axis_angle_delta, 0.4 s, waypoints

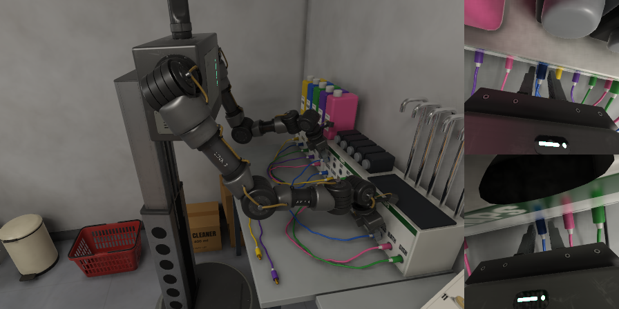R 662 -173 53, 41 9 -91, 23 -97 1, 26. L 569 222 124, 41 10 -91, 23 -97 0, 26. Base. Camera 293 -913 745, -11 88 -46, 99 9 -6

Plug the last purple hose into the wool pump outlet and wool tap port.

right position: -0.8 -0.1 1.6; rotation: 0.59 0.37 -0.71 0.4
left position: -0.8 -0.1 1.6; rotation: -0.63 -0.43 0.65 0.4
base: 0.0 0.0 0.0
